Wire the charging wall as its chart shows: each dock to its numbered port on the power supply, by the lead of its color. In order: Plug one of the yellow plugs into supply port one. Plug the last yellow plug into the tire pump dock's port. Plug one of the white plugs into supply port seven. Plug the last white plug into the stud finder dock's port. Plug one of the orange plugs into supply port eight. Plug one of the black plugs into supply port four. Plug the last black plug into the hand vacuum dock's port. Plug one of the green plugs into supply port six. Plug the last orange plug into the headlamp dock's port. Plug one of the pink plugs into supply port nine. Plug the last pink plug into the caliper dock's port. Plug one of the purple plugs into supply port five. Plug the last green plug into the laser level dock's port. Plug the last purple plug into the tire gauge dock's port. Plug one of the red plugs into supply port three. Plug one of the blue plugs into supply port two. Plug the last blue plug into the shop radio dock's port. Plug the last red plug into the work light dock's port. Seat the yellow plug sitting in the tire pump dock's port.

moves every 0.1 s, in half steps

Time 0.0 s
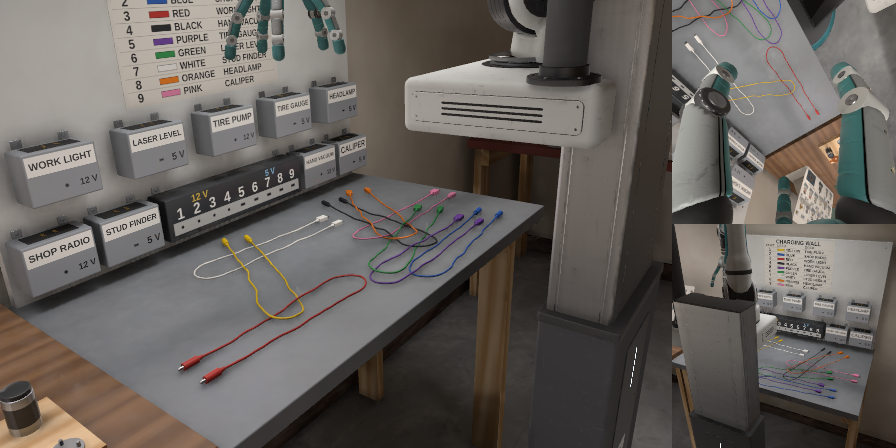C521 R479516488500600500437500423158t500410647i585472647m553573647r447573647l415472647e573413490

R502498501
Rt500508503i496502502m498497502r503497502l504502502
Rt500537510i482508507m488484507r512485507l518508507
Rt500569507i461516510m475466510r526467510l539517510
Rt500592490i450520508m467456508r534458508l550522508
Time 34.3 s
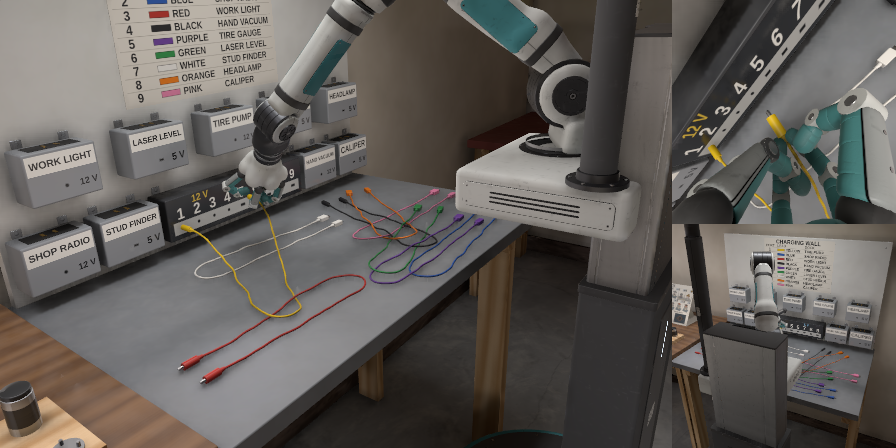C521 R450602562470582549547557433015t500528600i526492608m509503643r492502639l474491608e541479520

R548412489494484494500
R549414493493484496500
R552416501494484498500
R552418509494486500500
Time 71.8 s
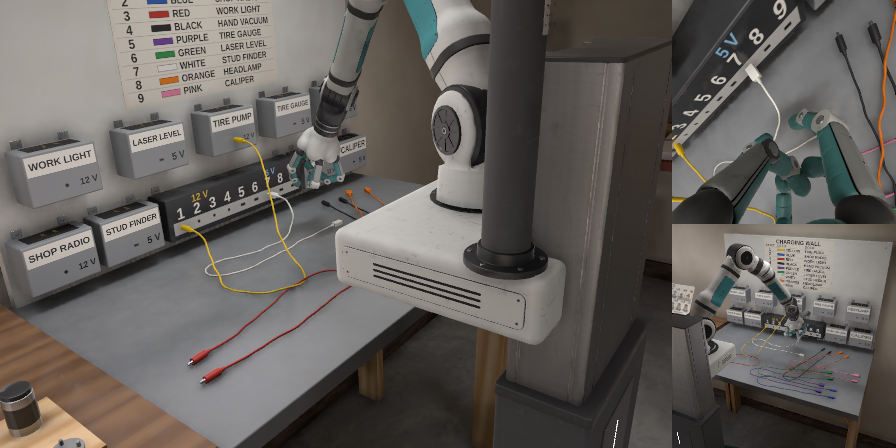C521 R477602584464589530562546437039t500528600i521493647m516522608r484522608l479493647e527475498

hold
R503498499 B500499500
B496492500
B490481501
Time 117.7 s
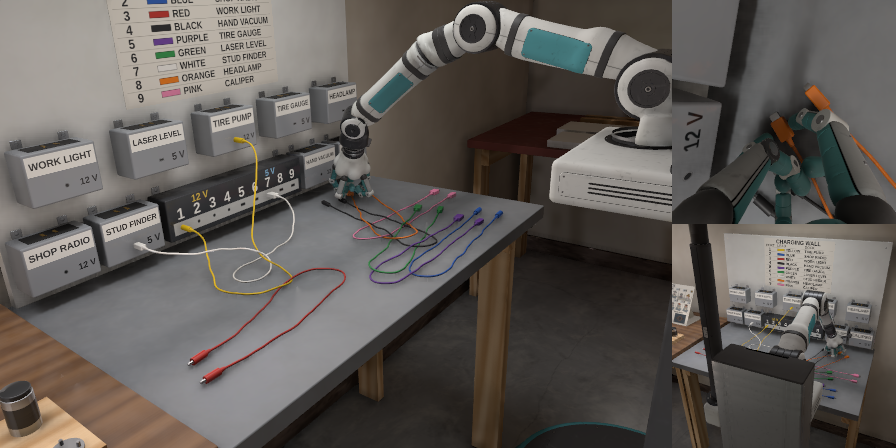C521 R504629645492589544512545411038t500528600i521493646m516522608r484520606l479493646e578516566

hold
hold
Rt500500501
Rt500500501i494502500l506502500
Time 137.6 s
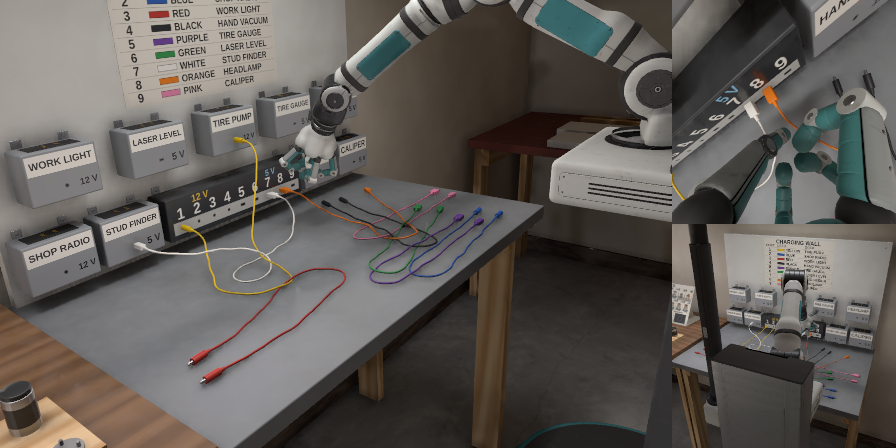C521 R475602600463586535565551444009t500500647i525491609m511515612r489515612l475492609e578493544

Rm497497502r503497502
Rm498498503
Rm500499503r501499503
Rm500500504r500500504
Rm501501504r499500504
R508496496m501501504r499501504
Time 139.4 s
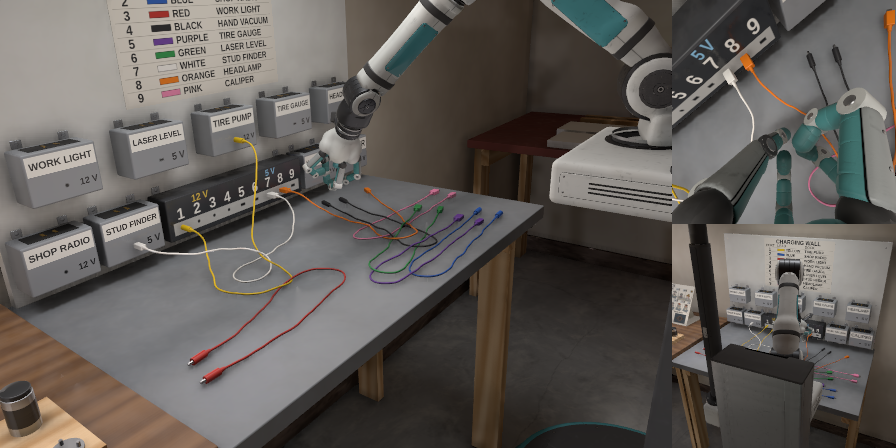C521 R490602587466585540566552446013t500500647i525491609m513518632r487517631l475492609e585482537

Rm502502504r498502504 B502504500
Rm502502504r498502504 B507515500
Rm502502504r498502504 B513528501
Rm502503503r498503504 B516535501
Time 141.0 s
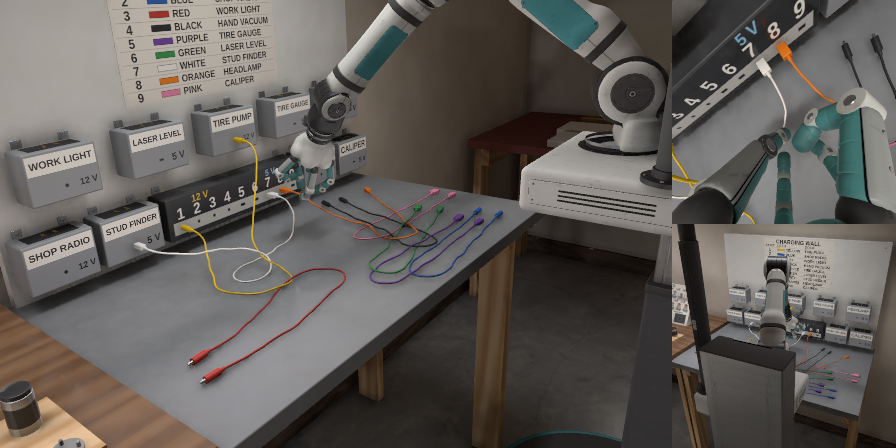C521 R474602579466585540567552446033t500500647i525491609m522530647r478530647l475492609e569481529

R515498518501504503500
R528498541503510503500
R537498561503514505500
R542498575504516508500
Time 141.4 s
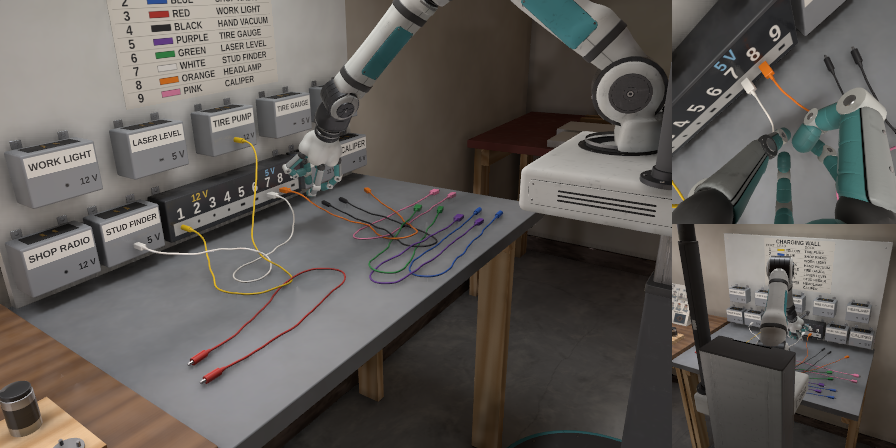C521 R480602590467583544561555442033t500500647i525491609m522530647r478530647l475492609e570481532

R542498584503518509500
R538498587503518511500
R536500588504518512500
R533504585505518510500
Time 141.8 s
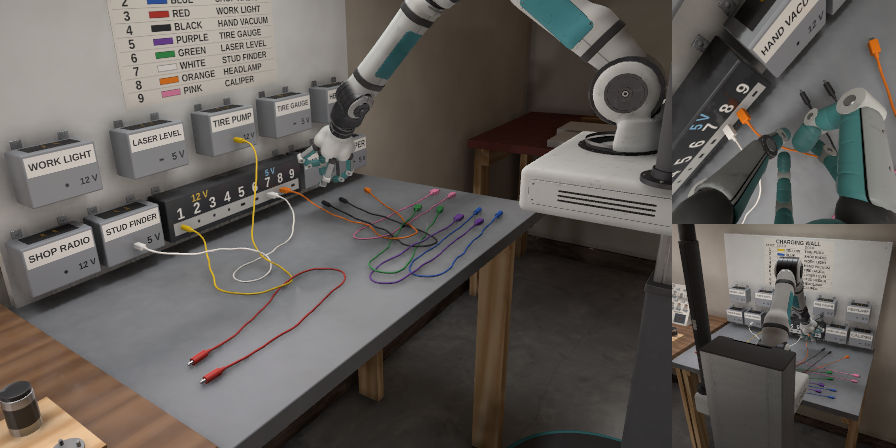C521 R488602609467579551547561436033t500500647i525491609m522530647r478530647l475492609e573482539

R527522570504514508500
R519540551502510507500
R512554527
R506558508
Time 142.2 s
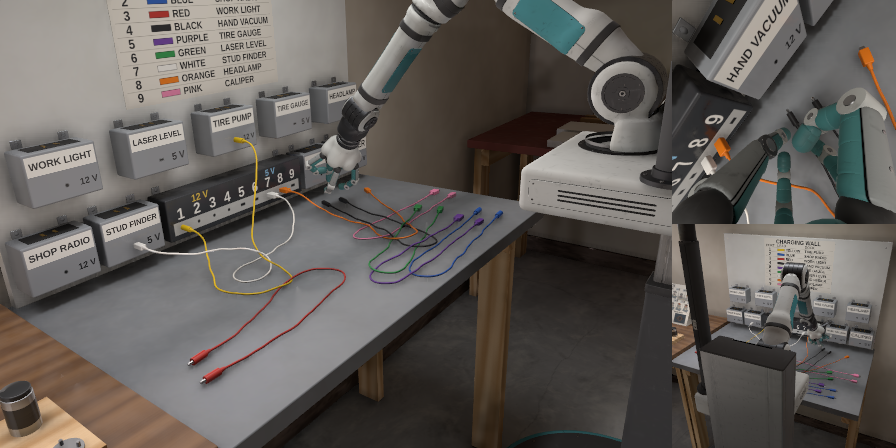C521 R491612619467578553541563434033t500500647i525491609m522530647r478530647l475491609e571488546

R502548501
R503534499
R504518499
R503506499
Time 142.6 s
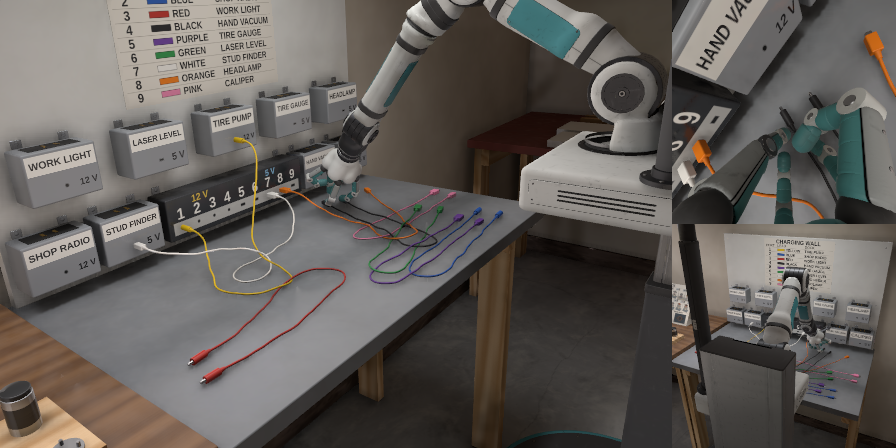C521 R491619619467578554541563434033t500500647i525491609m522530647r478530647l475491609e568493548

R503502499
hold
R504498501
hold
Rt500502497m495494500r504494500
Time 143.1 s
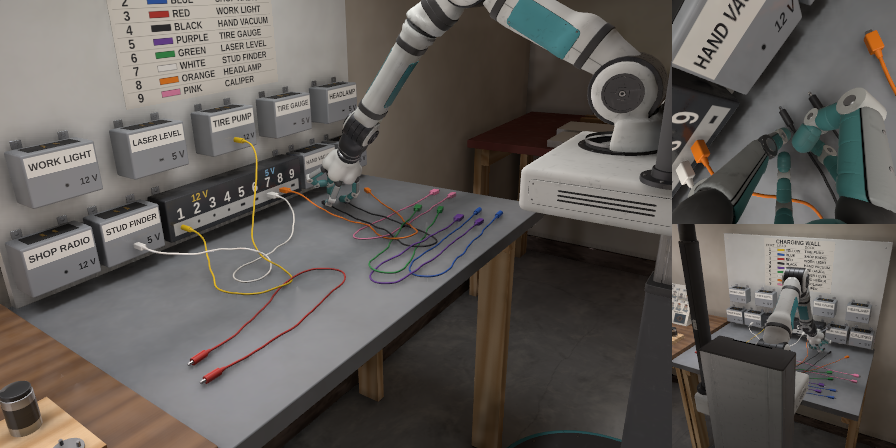C521 R491619619467578554541563434033t500500647i525491609m522530647r478530647l475491609e568493548

Rt500514489m496495501r504495501
Rt500515488
Rt500515485m496495501r504495501
Rt500510487m496494500r504494500
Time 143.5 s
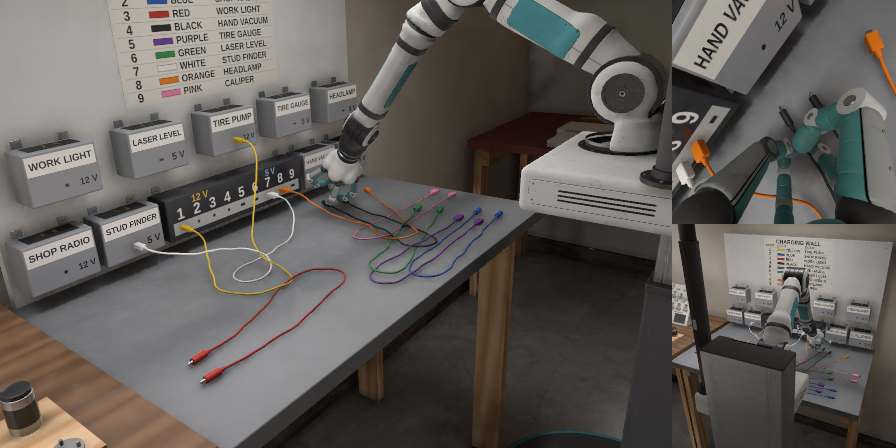C521 R491619619467578554541563434035t500517632i525491609m517524648r483524648l475491609e568493548

Rt500507488m495493499r505493499
Rt500506488m495494498r505493498
Rt500505487m497496499
Rt500505486
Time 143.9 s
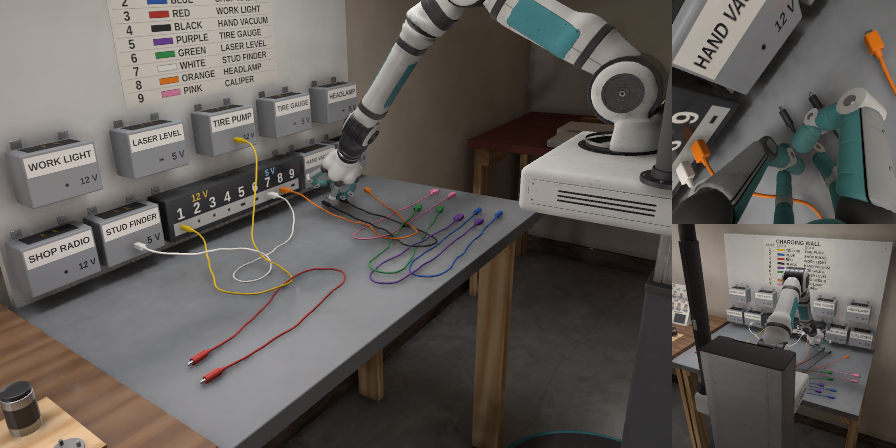C521 R491619619467578554541563434029t500524618i525491609m513518647r487517647l475491609e568493548

Rt500504486
Rt500502486
hold
Rt500500495
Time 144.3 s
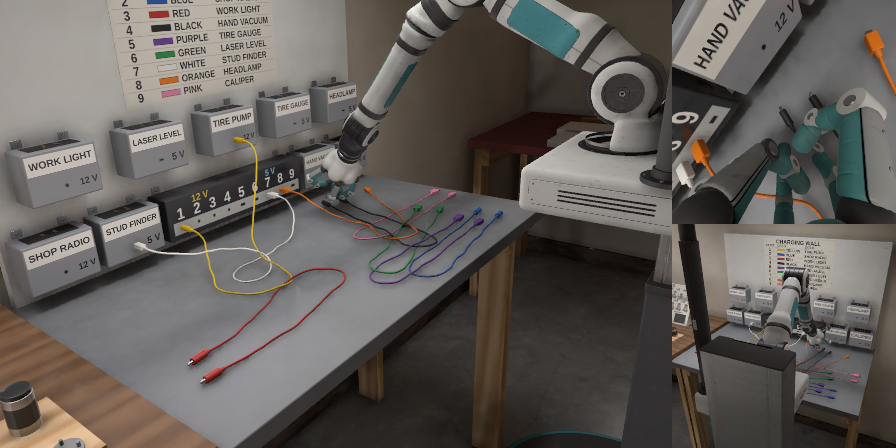C521 R491619619467578554541563434030t500528601i525491609m512517647r488516646l475491609e568493548

R501500503
R499514510501496503500
R496528520501492503500
R496532520500494500500
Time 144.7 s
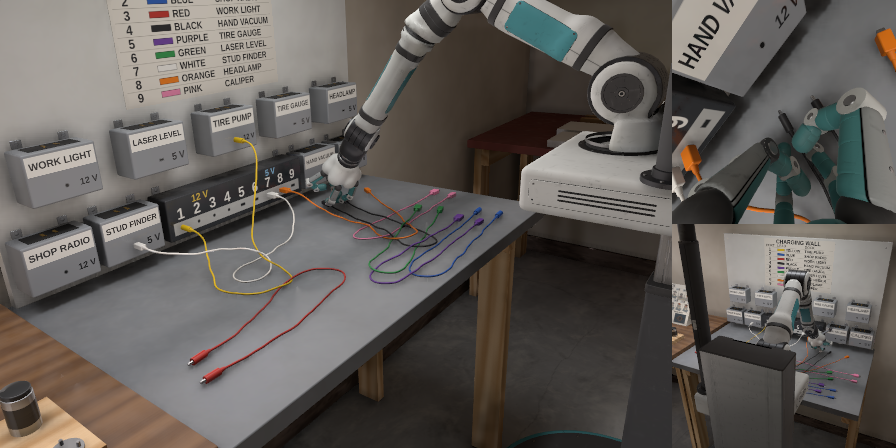C521 R490623621465577553542564436030t500528600i525491609m512517647r488516646l475491609e567496550

R498530512500496500500
R497520509
R494510513
Rm500502501r499502501
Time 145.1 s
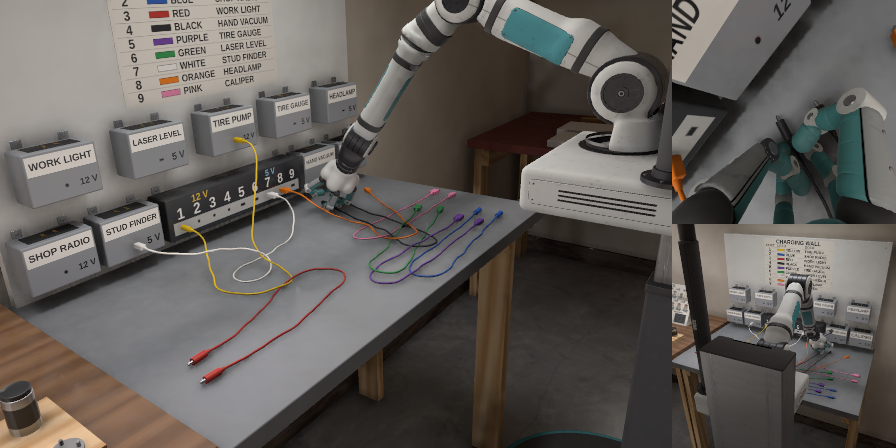C521 R488627624464577552544564436026t500528600i525491609m511514645r489514645l475491609e565501553

Rm501505502r498504503
R501502503t500500499m502508503r498507504
Rm503511504r497508504
Rm504513505r496510504
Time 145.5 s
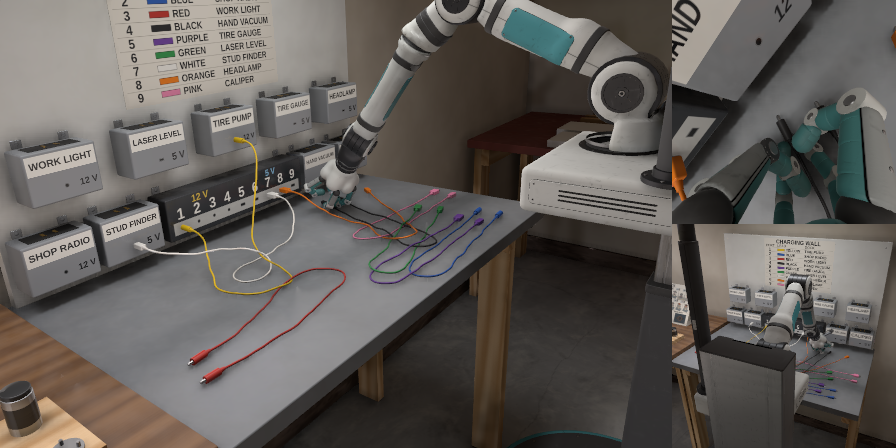C521 R488627624464577552544564436027t500528599i525491609m511515646r489515646l475491609e565501553

Rt500500501m494497500r505496500
Rm494493497r506492496
hold
Rm497498498r504497498
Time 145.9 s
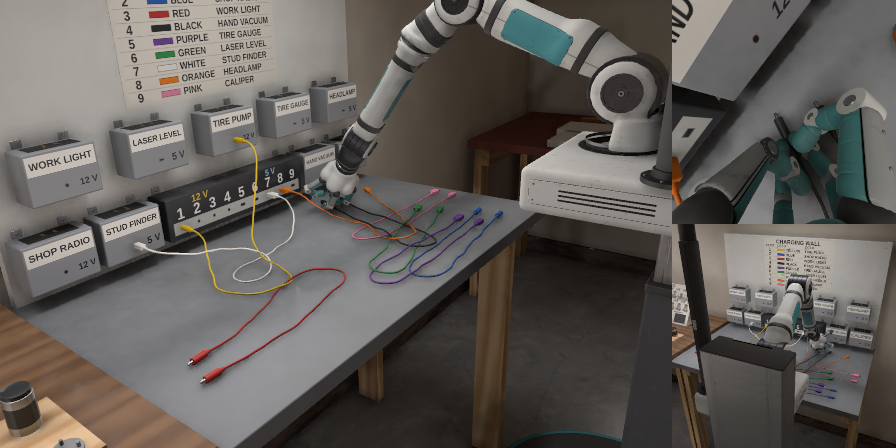C521 R488628624464577552544563436020t500528600i525491609m509509645r491509645l475491609e565502553

Rm498503500r504501500
Rm498502501
Rt500500499m497501501r503500500
hold
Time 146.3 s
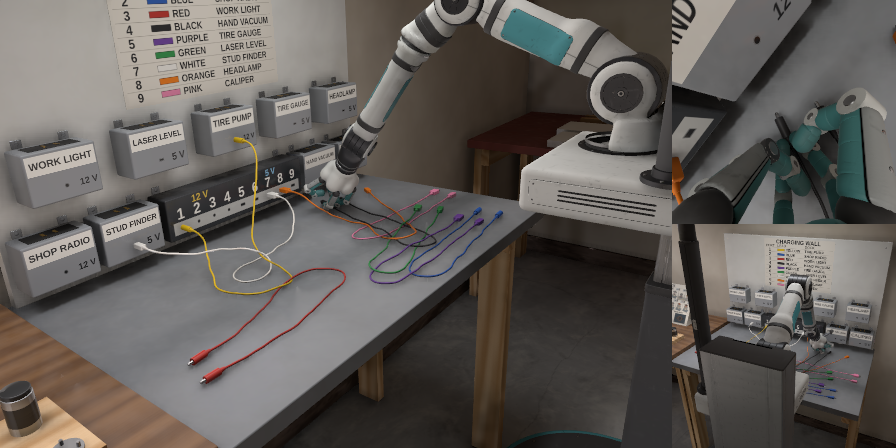C521 R488628624464577552544564436021t500528600i525491609m510510646r491510646l475491609e565502553

hold
hold
R502482501
R502466501
R502460501500502500500
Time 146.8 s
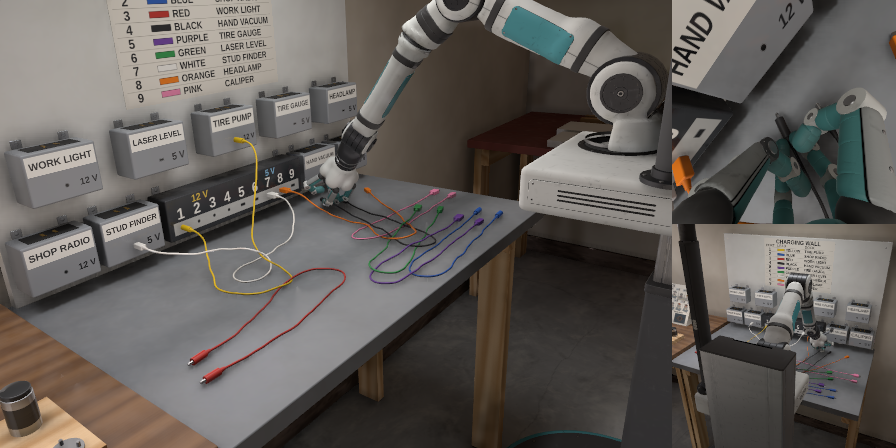C521 R488624624464577552544564436021t500528599i525491609m509511647r490510646l475491609e566499552

R504466499
R504480499
hold
R502498501
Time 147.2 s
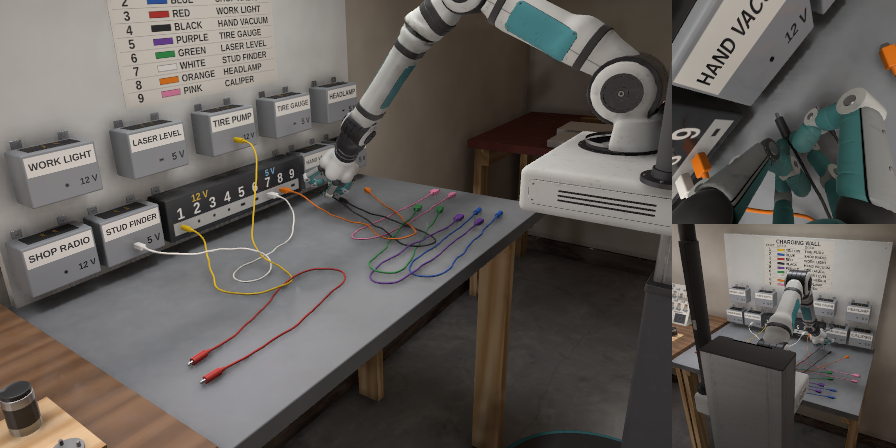C521 R488620624464577553543563436021t500528599i525491609m509511647r490510646l475491609e567496551

hold
Rt500500501m495495499r506495498
Rm491490493r509491493
hold
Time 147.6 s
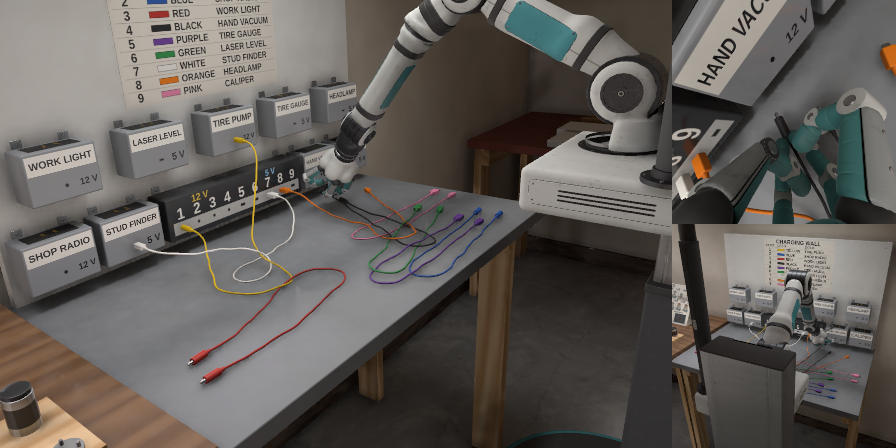C521 R488620624464577553543563436019t500528600i525491609m509508647r491508646l475491609e567496551

Rm492495494r508495494
Rm493500497r507500497
Rm494502498r506502499
hold
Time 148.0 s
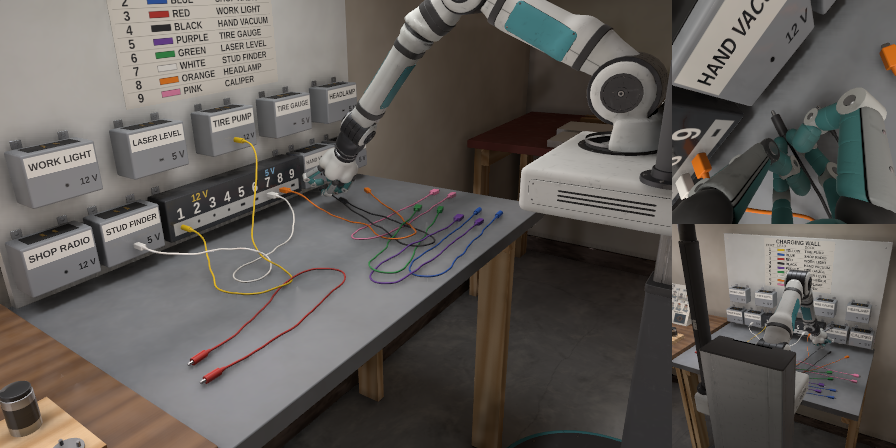C521 R488620624464577553543563436016t500528600i525491609m509505644r491505644l475491609e567496551

hold
hold
hold
Rm490492492r510492492
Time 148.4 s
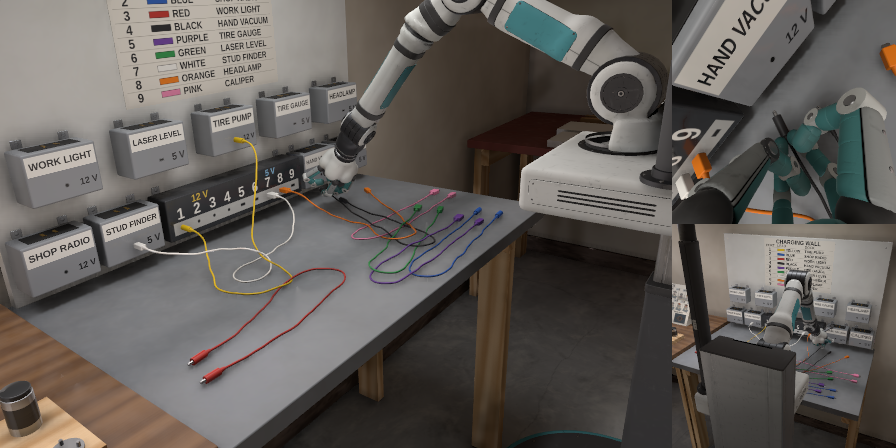C521 R488620624464577553543564436017t500528600i525491609m509507644r491506644l475491609e567496551

hold
Rm490493493r510493493
Rm491498496r509498496
Rm491500497r508500497
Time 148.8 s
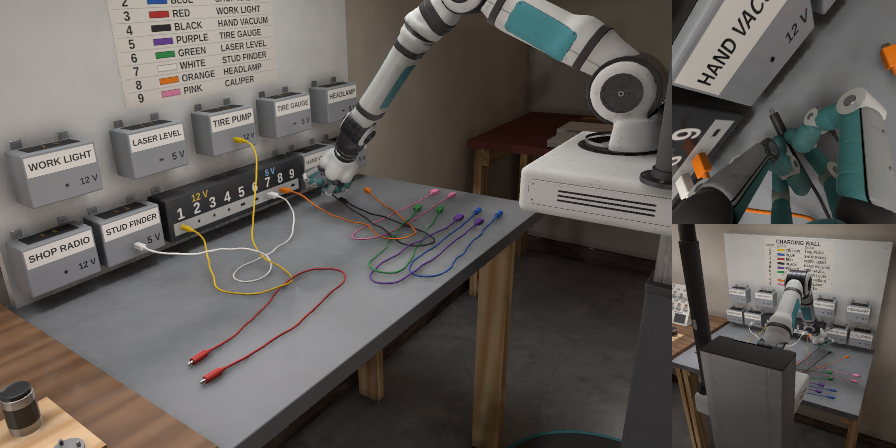C521 R488620624464577553543563436014t500528600i525491609m509502642r492501642l475491609e567496551

hold
Rt500500499
hold
hold
Rt500500501m488494492r512494492
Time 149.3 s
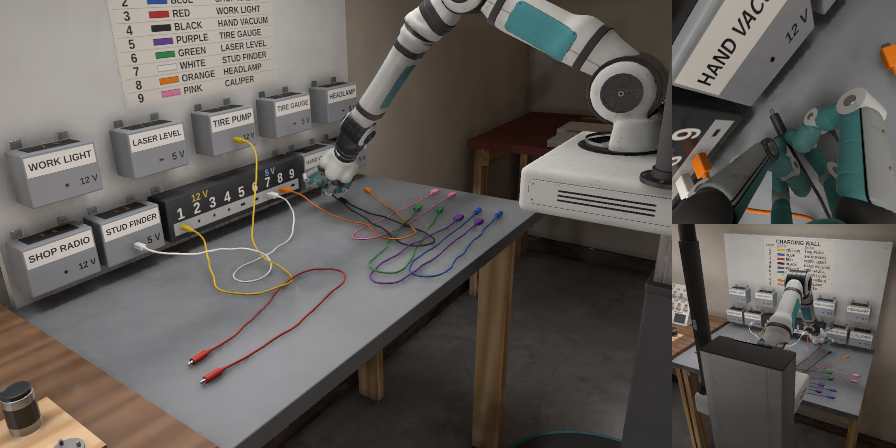C521 R488620624464577553543563436014t500528599i525491609m509502642r491501642l475491609e567496551

hold
hold
Rm489497494r511497494
hold
Rr511499495
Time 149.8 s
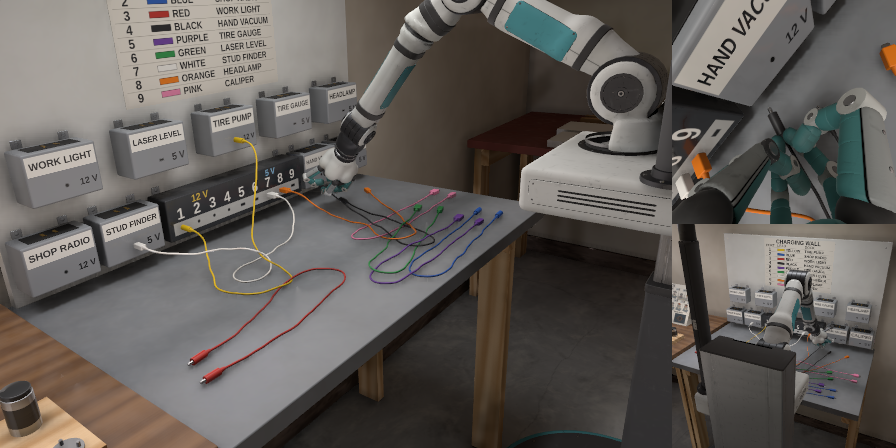C521 R488620624464577553543563436014t500528601i525491609m508500640r492499640l475491609e567496551

Rt500500499
hold
hold
R512482483499498497500
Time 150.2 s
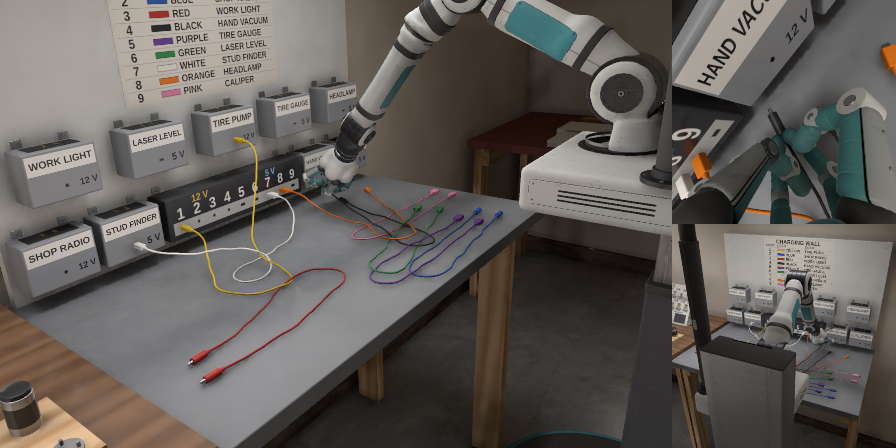C521 R488620624464577553543563436014t500528600i525491609m508500640r492499640l475491609e567496551

R521464463
R527448446499498497500
R533440433497498495500
R535436427497496495500
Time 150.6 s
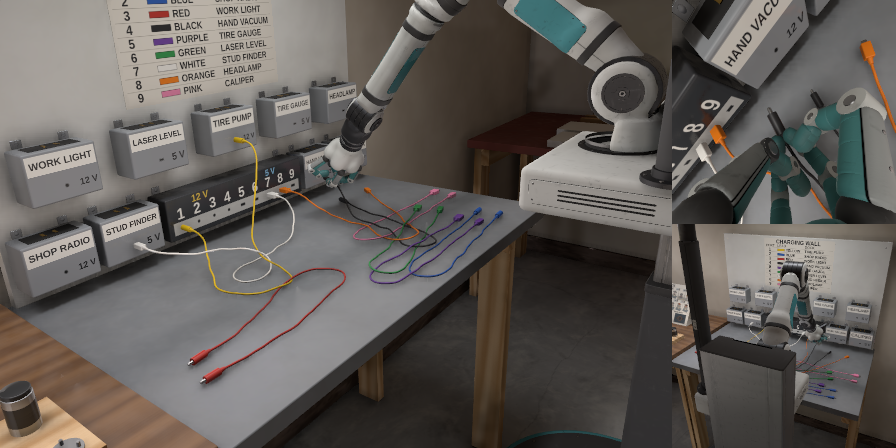C521 R493610613466579551546562436014t500528600i525491609m508500640r492499640l475491609e573485544

R535436427497496495500
R528440423497496495500
R515444417497492495500
R498454413497490497500
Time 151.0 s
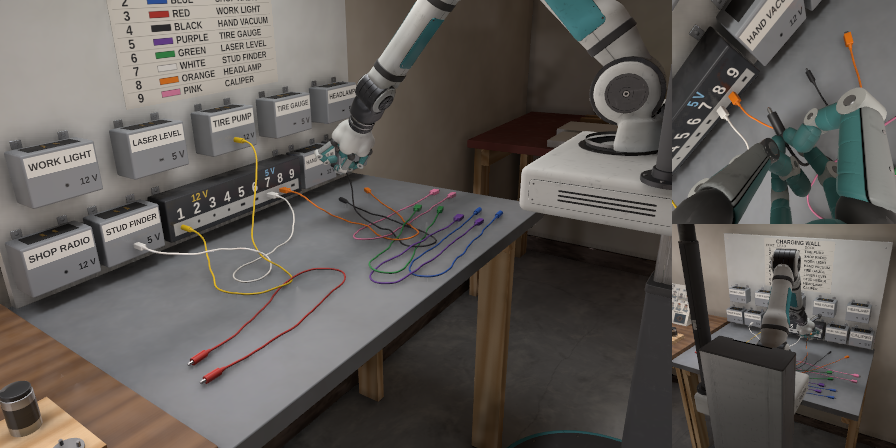C521 R498596595466580549551559438014t500528600i525491609m508500640r492499640l475491609e582472532

R479464413497488497500
R456478416497486497500
R442492422496486499500
R434502427496486499500
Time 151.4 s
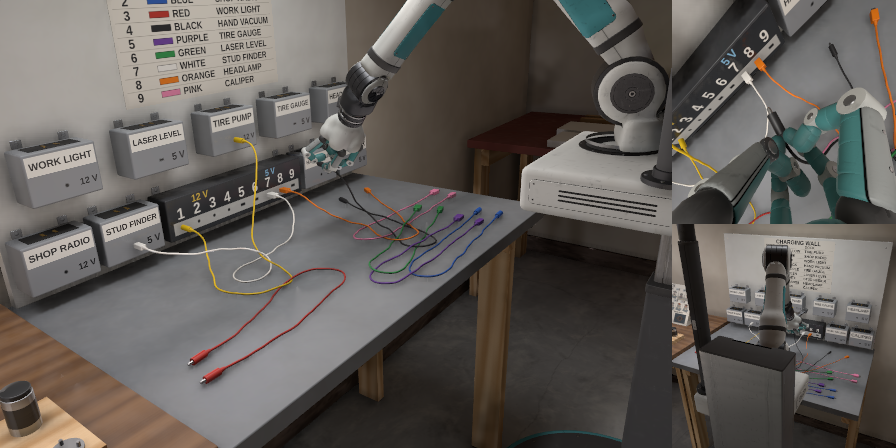C521 R489591577463582544558557442014t500528600i525491609m508500640r492499640l475491609e582470525

R431506430496486499500
R428506432497488501500
R427508435496488501500
R425516447496490501500
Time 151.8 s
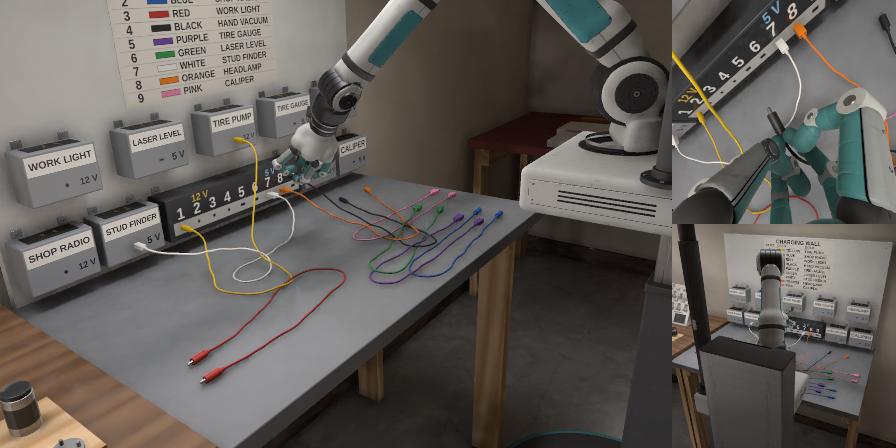C521 R475593563460583539563556446014t500528600i525491609m508500640r492499640l475491609e574475520

R425526465496492501500
R429540487497492501500
R435546510
R444550528499498502500
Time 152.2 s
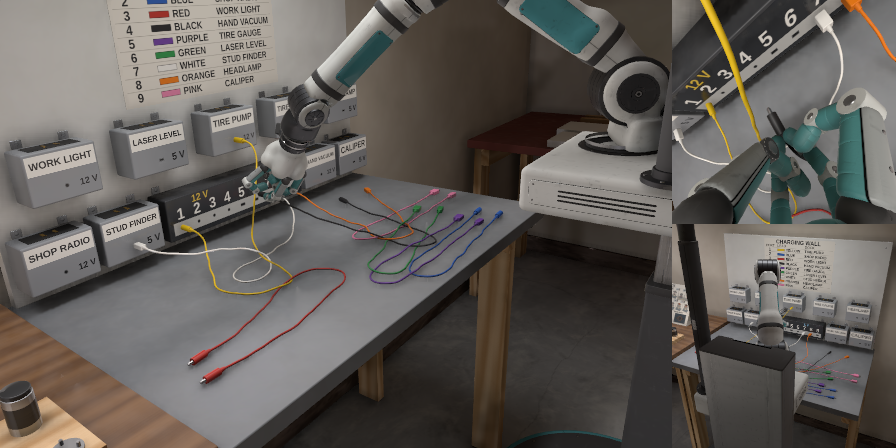C521 R456602557458584534566554449014t500528600i525491609m508500640r492499640l475491609e562487521

R452550537
R457546540
R459538541
R463526534
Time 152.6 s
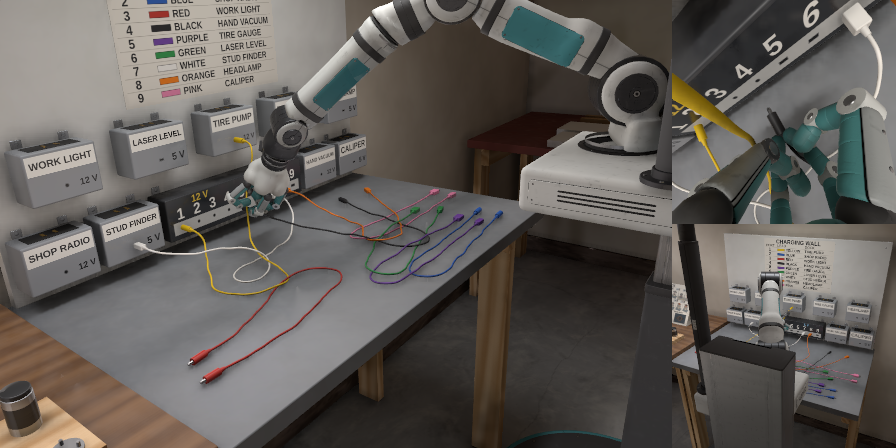C521 R445613566458584534566554448014t500528600i525491609m508500640r492499640l475491609e553501525

R472514527
R486504516
R498498506499500504500
hold
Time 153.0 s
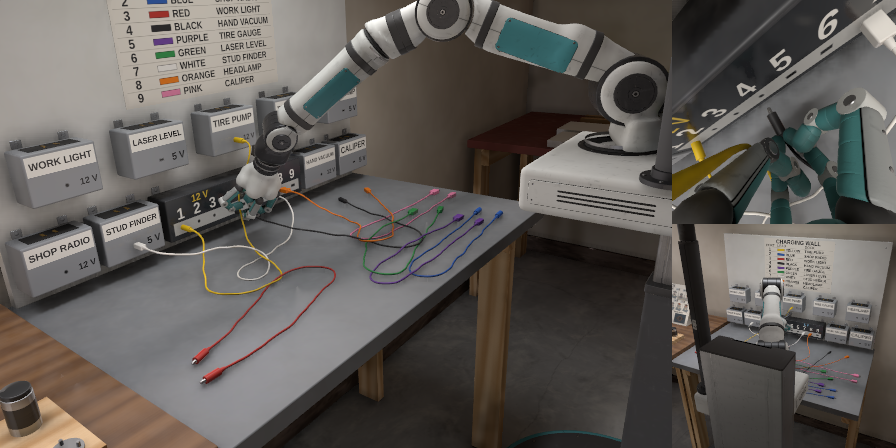C521 R441615569457584534566555448014t500528599i525491609m508500640r492499640l475491609e551506527

hold
hold
hold
hold
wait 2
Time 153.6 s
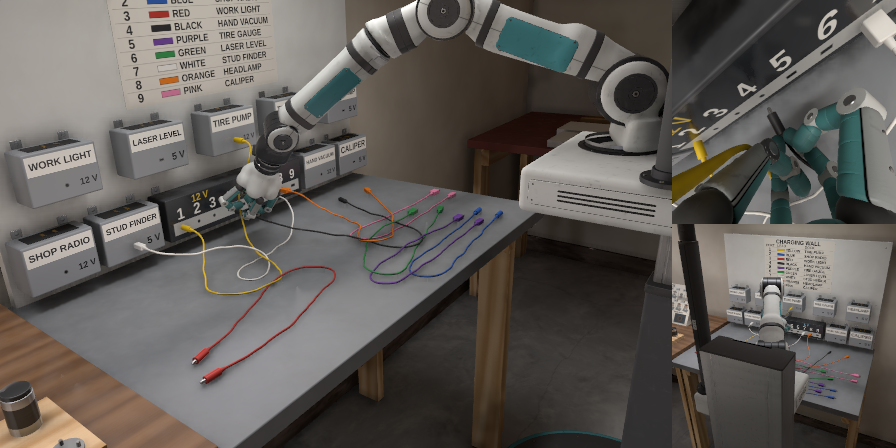C521 R441615569456584534566555448014t500528599i525491609m508500640r492499640l475491609e551506527

hold
R496496507501502498500
R490496511501504498500
R490498511
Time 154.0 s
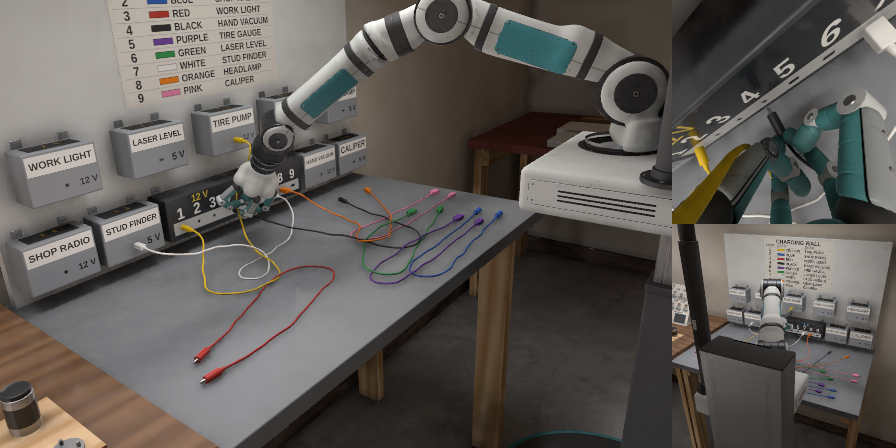C521 R439615571458584535565554447014t500528599i525491609m508500640r492499640l475491609e550508528

R493498508
R494494506
R496496505
R499498504
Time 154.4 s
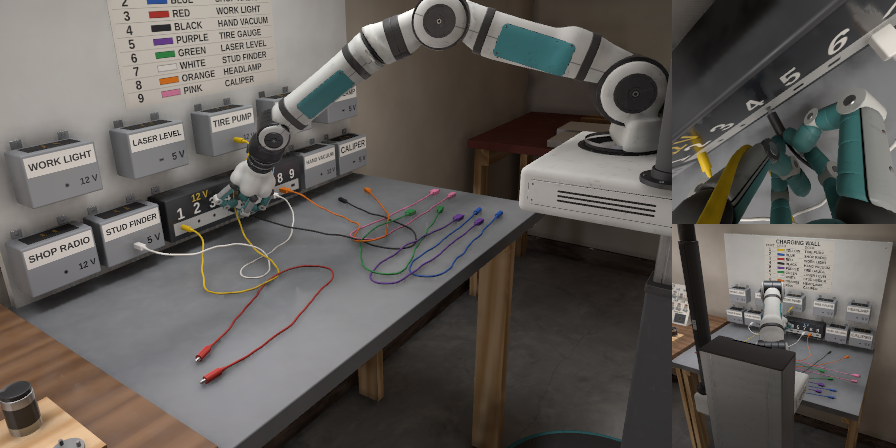C521 R437615572458584535565554447014t500528600i525491609m508500640r492499640l475491609e549510528

R499498504
R499498504
R498496506
R496494507
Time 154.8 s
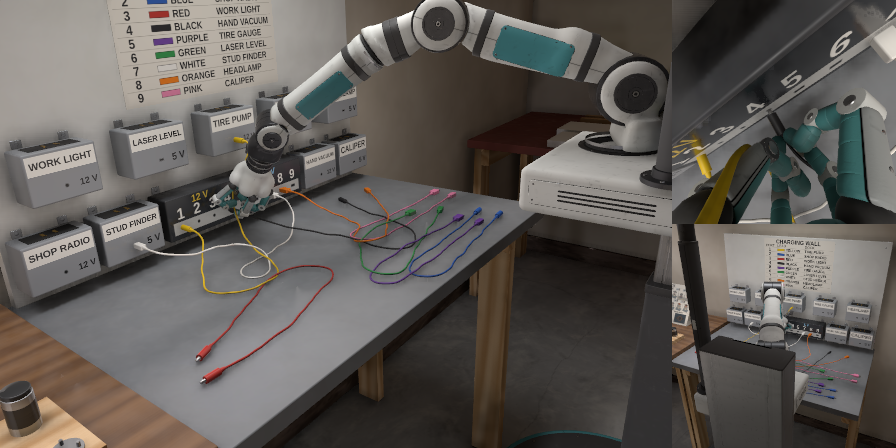C521 R436615573458584534565554447014t500528599i525491609m508500641r492500641l475491609e549511529

R496494507
R496494507
R496494507
hold
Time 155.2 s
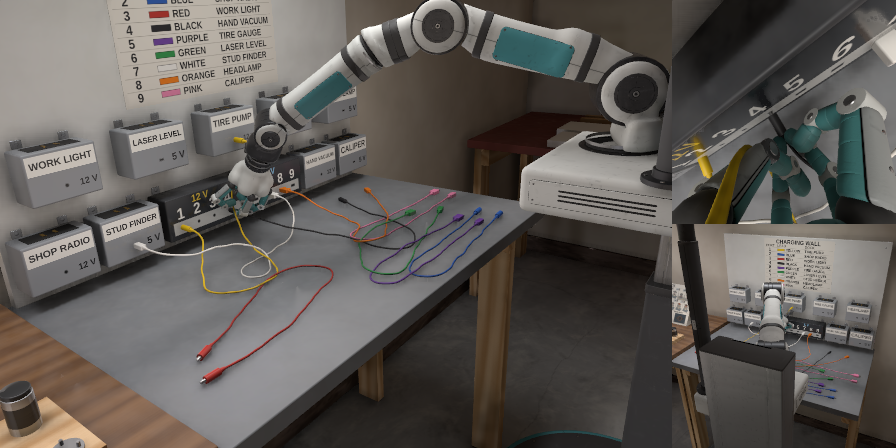C521 R436615573458584534565554447014t500528600i525491609m509502641r492502641l475491609e549512529

hold
hold
R496490507
R492486510
R492486510
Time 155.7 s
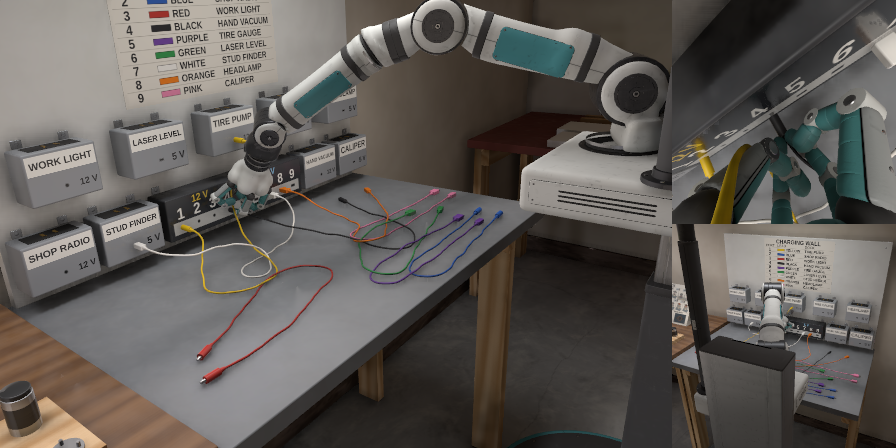C521 R436614574458584534566554447015t500528599i525491609m509503642r492503642l475491609e549513529

R493488508
R491492508m489493492r511493492
R491494509
R491496509
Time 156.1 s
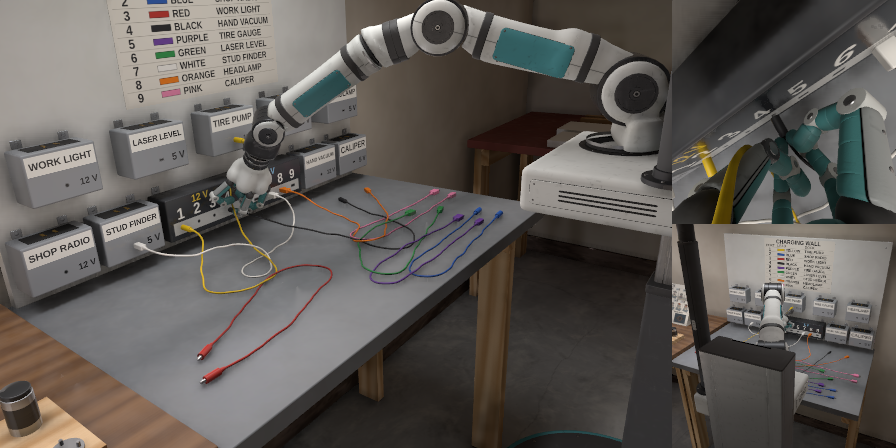C521 R435613574459584534566554447015t500528600i525491609m509505643r492505643l475491609e548513529

R490496511
R494494511
R494488511
R494488511
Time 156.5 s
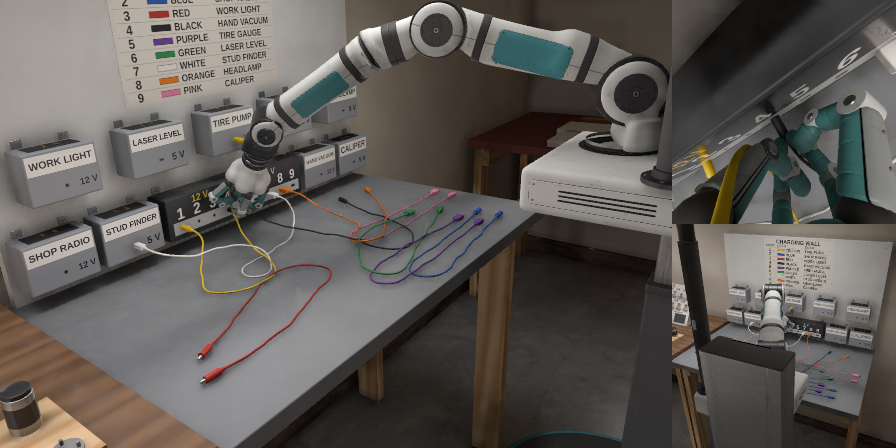C521 R434614574459584534566554447016t500528599i525491609m509505643r491505643l475491609e548514530

R496488511
hold
R496492511
hold
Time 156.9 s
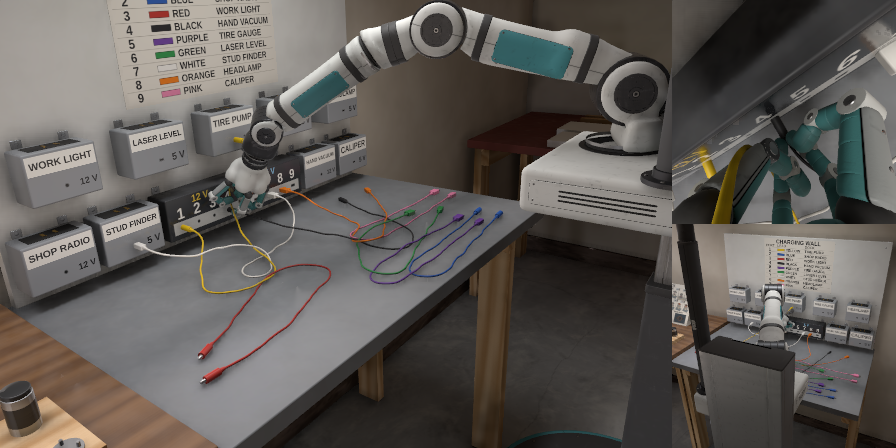C521 R434614575459584534566554447016t500528600i525491609m508506643r491506643l475491609e548514530

R494494511
hold
R493490508
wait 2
Rm503504500r498503500
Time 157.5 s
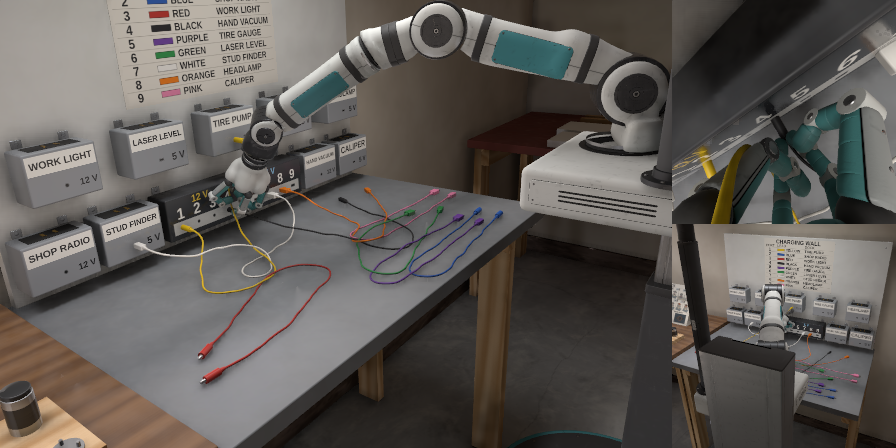C521 R434614575459585534566553447017t500528599i525491609m508506643r491506643l475491609e548515530

Rm504505500r496505500
Rm504505500
Rm505504500r495504500
Rm504504500r494503499
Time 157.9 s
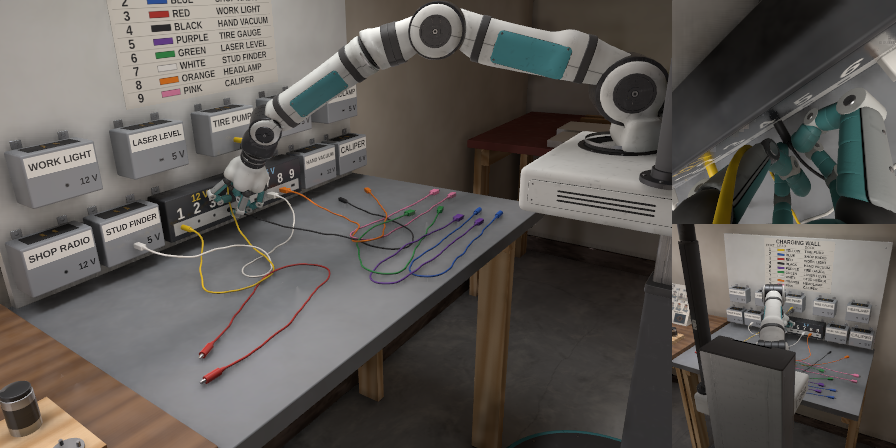C521 R433613576458584534565554447026t500528600i525491609m513512643r486513643l475491609e548515530

Rm504505500r494503499
Rm502504499r495504499
Rm499503502r501503502
Rm497500502r505501502
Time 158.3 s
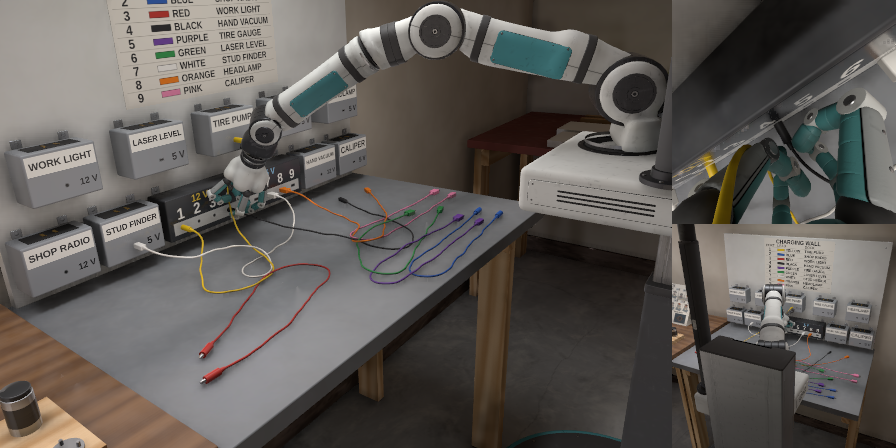C521 R433613576458584534565554447033t500528599i525491609m515516643r482516643l475491609e548515530

Rm496499501r507498501
Rm497499502r505498501
Rm499501502r502500502
Rr501500502
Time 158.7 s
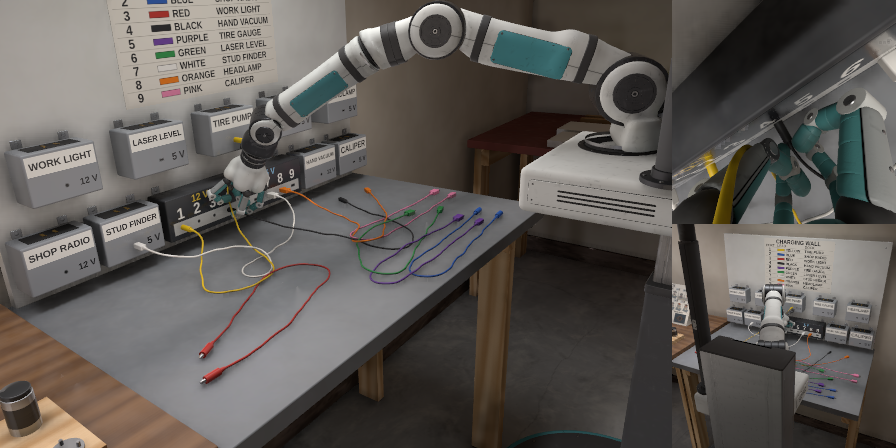C521 R433613576458584534565554447029t500528600i525491609m512516646r488516646l475491609e548515530

R504498501503500499500r502501502
hold
Rr502501501
Rr502501500
hold
R506500496r502499498
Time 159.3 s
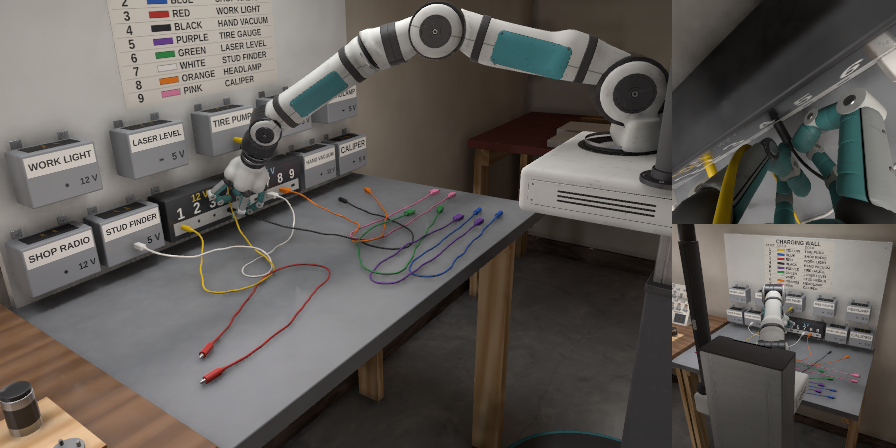C521 R433613576458584535565554447030t500528599i525491609m512517646r488517648l475491609e548515530

R510504489500502500500r501499498
R513504487
R512504489r499500500
R509502492r498500501
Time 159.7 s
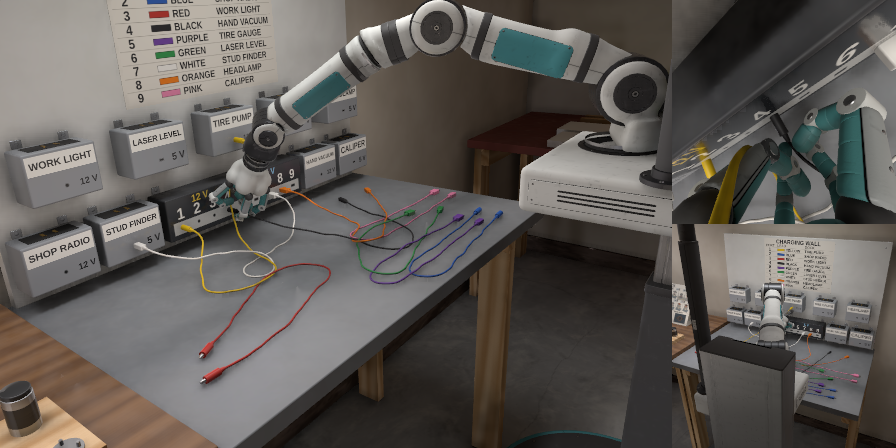C521 R435614574458584535565555447029t500528600i525491609m512517646r490516646l475491609e548513529

hold
hold
R502498501
Rm496495500r504495500
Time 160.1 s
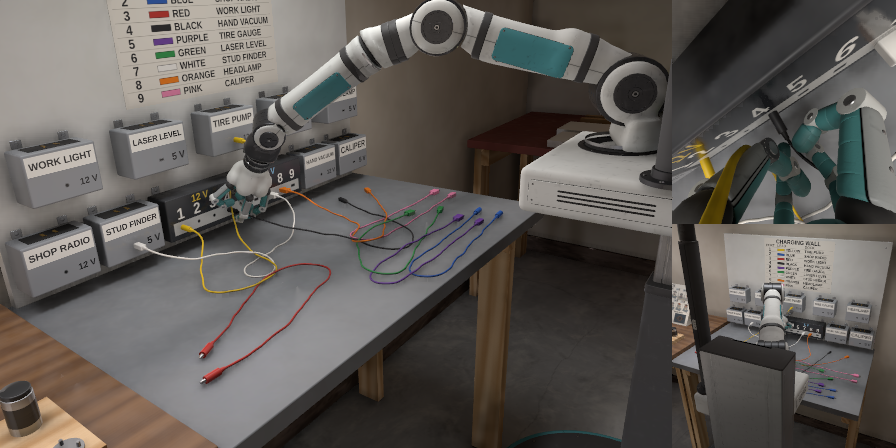C521 R435615573458584535565554447030t500528599i525491609m512517646r488516647l475491609e548513529

Rm493490494r508490494
Rm492490493r508490493
Rm493490493r508490493
Rm493490492r507490492
